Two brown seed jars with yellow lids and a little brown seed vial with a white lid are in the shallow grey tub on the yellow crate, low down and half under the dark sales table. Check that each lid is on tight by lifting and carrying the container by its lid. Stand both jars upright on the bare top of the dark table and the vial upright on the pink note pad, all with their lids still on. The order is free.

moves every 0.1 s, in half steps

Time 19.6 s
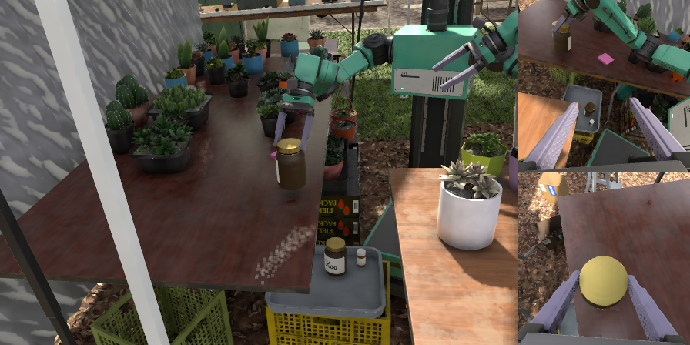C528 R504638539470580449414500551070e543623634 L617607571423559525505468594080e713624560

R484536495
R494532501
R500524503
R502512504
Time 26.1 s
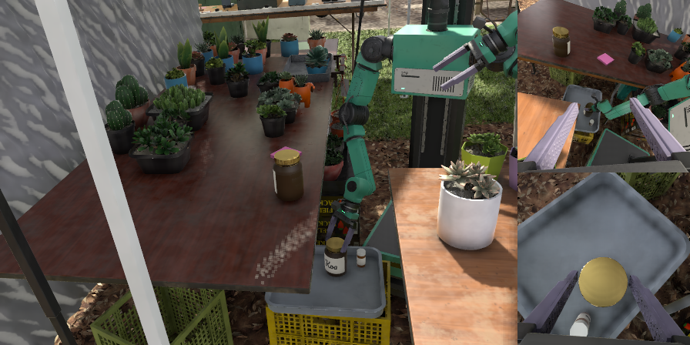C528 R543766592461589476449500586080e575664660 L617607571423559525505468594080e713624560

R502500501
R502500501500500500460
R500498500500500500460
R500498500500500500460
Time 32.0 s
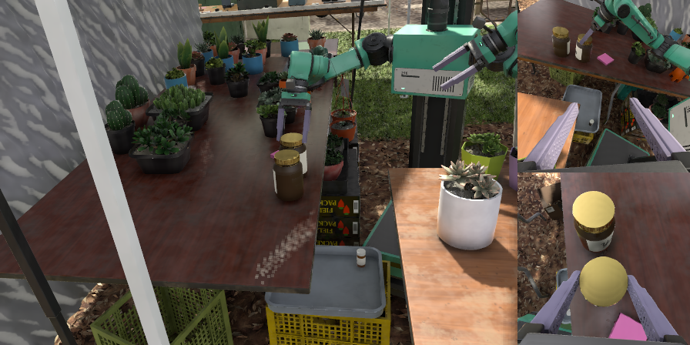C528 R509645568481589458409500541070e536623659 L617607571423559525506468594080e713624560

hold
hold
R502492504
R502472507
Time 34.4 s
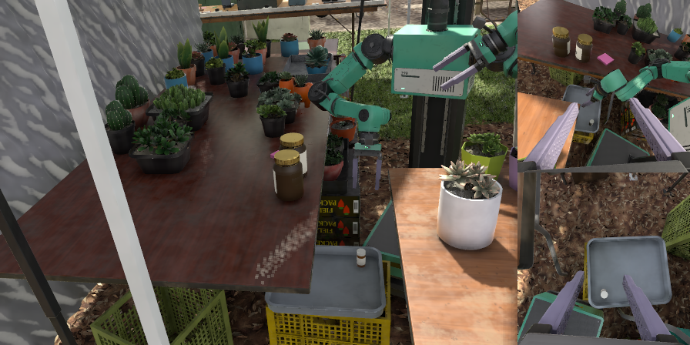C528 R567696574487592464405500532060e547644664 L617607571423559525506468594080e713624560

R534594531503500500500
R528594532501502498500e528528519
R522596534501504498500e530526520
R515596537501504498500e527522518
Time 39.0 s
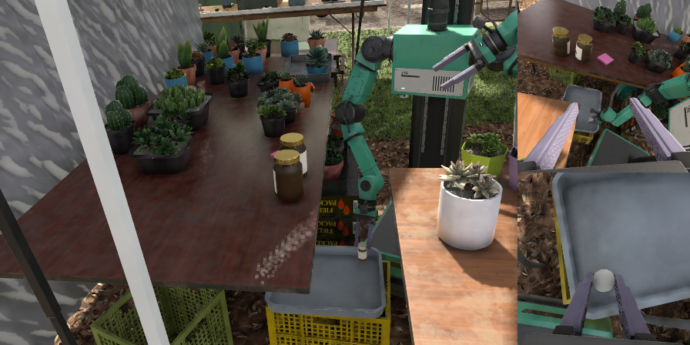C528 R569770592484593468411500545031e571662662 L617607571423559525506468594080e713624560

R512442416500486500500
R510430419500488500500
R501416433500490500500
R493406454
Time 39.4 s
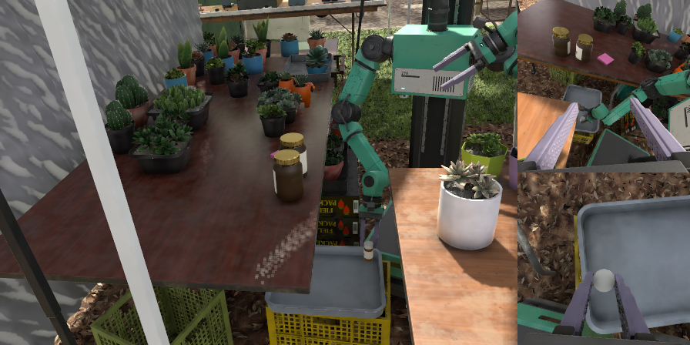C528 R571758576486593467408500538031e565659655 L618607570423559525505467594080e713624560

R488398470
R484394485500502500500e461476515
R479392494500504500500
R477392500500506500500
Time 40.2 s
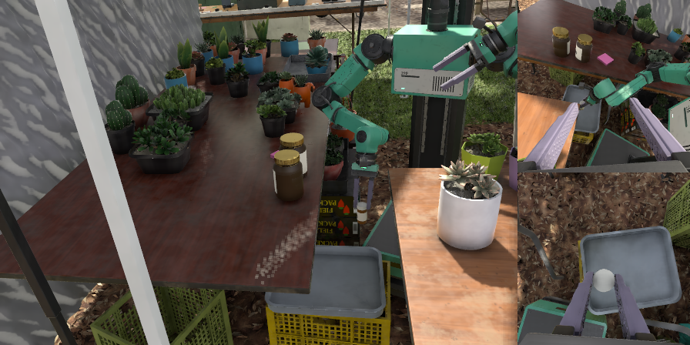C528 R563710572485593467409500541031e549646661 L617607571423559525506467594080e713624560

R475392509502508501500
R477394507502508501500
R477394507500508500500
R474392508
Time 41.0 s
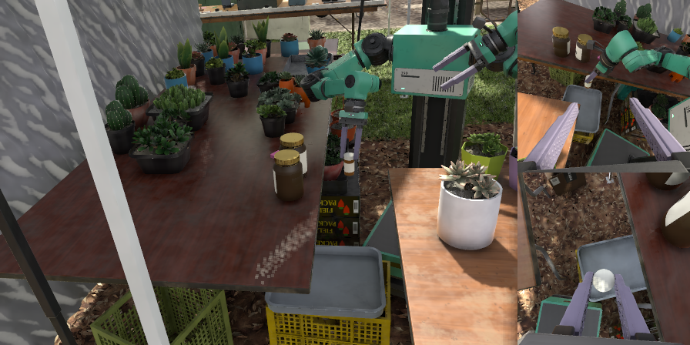C528 R554667575483594469412500548031e539632660 L617607571423559525506467594080e713624560

R450406525500514500500e486468502
R435422535500518500500e480450525
R423440544500520500500e482446547
R413462554500522500500
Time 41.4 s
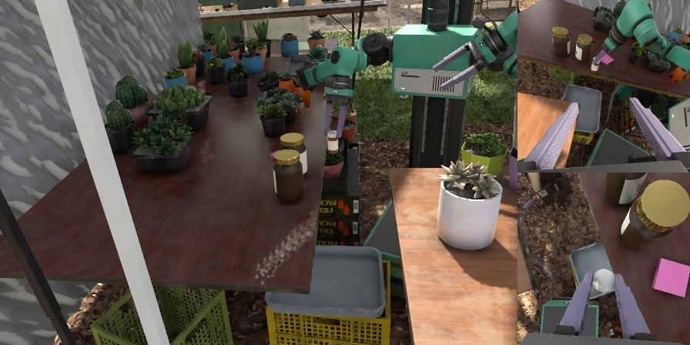C528 R540648582479593471419500559031e535622665 L617607571423559525506467594080e713624560

R409482559500524500500
R409496559500524500500
R413502557500524500500
R422506551500522503500
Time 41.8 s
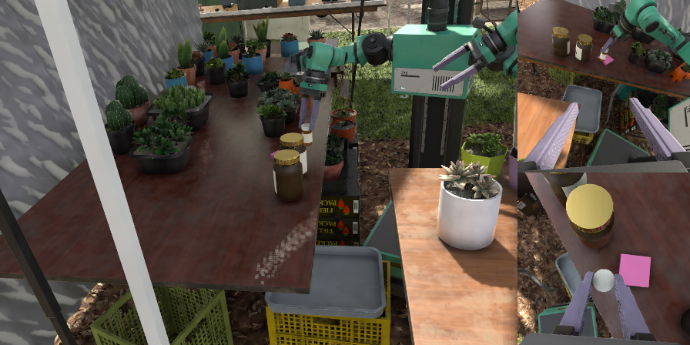C528 R520646594475594475431501572031e536613680 L617607571423559525506468594080e713624561

R431510547500518503500
R441516540500516500500
R453524532500514500500
R471534521
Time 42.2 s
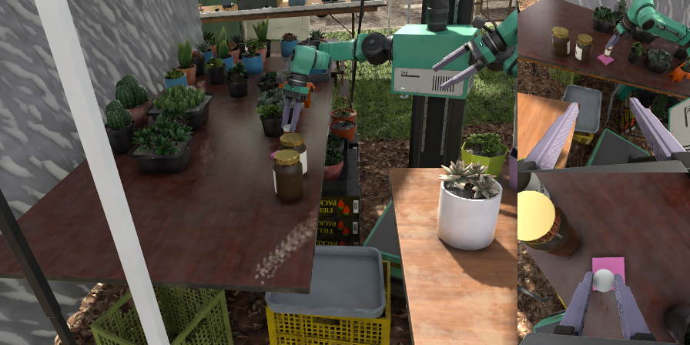C528 R507650603472594479440500580031e538607688 L617607571423559525506468594080e713624560

R486536512499504502500
R495532506
R500524503
R502512501
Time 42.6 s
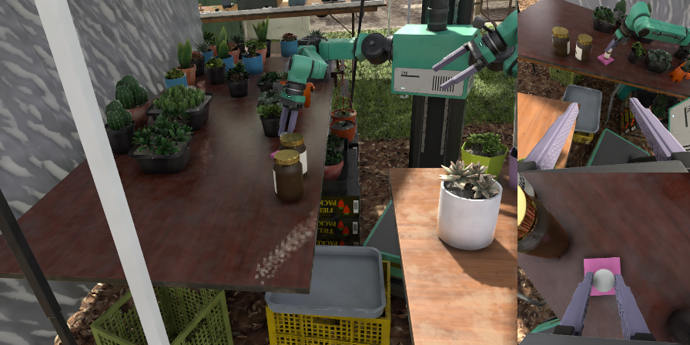C528 R505657604471593479442500581031e539605690 L617607571423559525506468594080e713624560

hold
hold
hold
R502502501501500498528
hold
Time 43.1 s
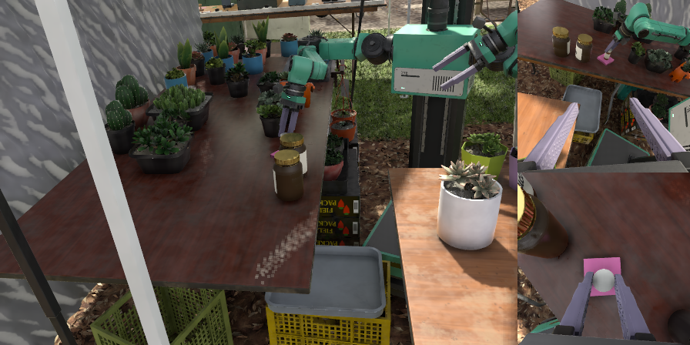C528 R505657604471593479442500581031e539605690 L617607571423559525505468594080e713624560

R502502501500500500500
hold
hold
hold
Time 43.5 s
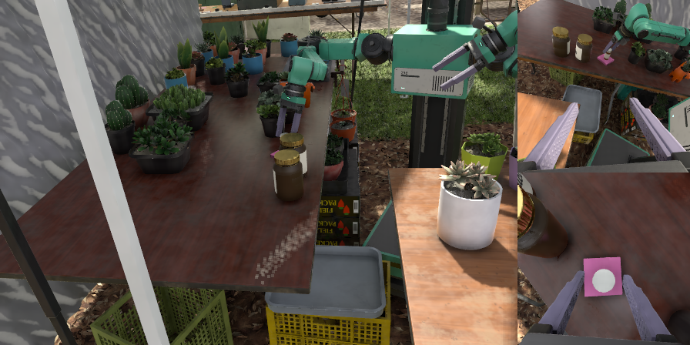C528 R505658604471593479442500581059e539605690 L617607571423559525505468594080e713624560

R502486501
R502470504
R506450505
R509434507499500502500
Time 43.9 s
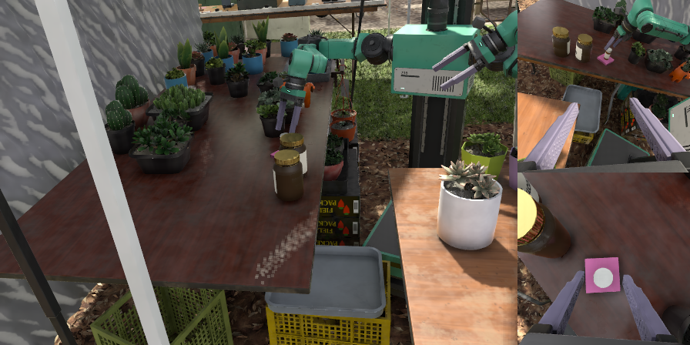C528 R506650605471593479442500581059e539604690 L617607571423559525505468594080e713624560

R514424511496500505500
R517418513495500506500
R517422513495500509500
R516434512497500508500
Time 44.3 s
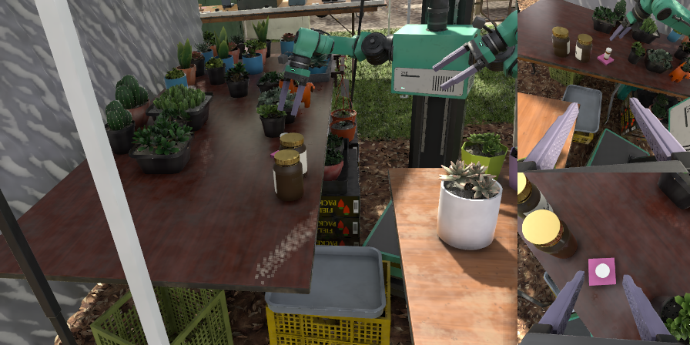C528 R509634607465591476442499581059e540599693 L617607571423559525506468594080e713624560

R514456508496500505500
hold
hold
hold
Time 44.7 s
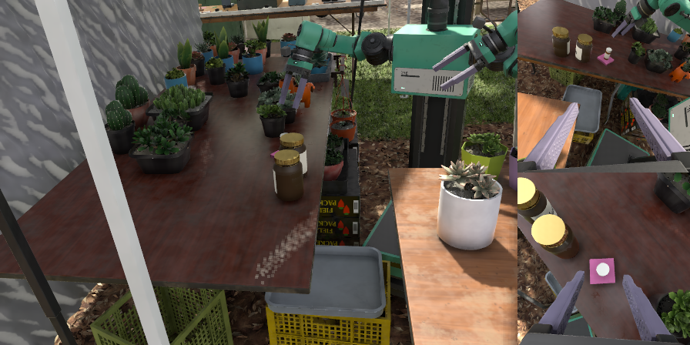C528 R510630608464590475442500581059e541598694 L617607571423559525505468594080e713624560

hold
R500498503
hold
hold
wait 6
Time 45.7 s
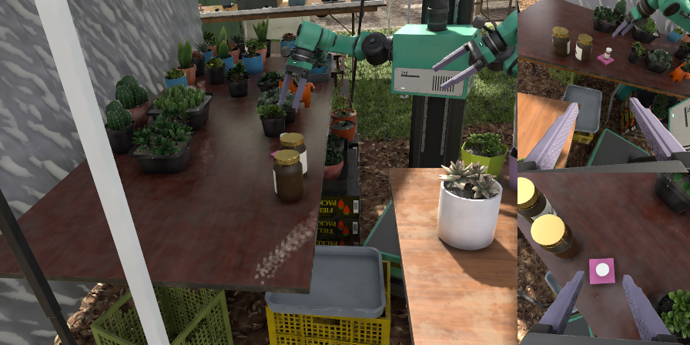C528 R510630608464590475442500581059e541598694 L617607571423559525505468594080e713624560

hold
hold
hold
hold
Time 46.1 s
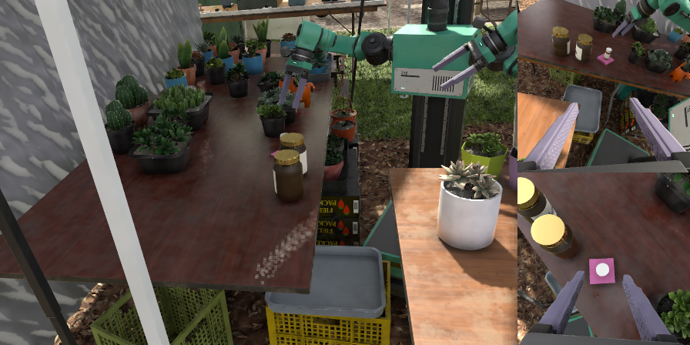C528 R510630608464590475442500581059e541598694 L617607571423559525505468594080e713624560

done
